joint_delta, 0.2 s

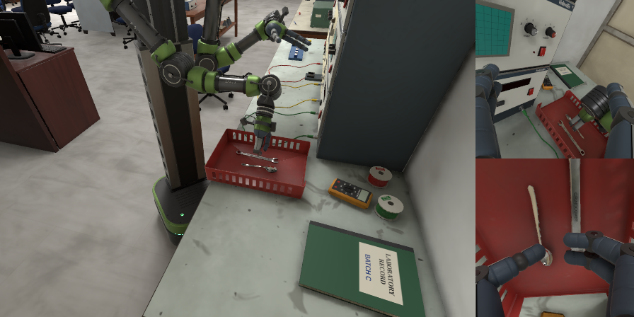R joints -44 32 59 -43 -94 -87, 550 121 60, 4 -3 -100, -64 77 -5, 19, tips 0 -19 130, 12 18 130, -12 17 131. L joints 68 -20 143 102 -103 55, 385 349 375, 98 -3 -18, 2 -96 28, 126, tips 0 75 145, 12 -74 147, -12 -74 147. Torso joints 711. Camera 1170 -328 664, -67 38 -64, 49 87 0

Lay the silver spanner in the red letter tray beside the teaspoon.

R547429660527518467501t500500500i500500500m500500500 L501500500500499500500
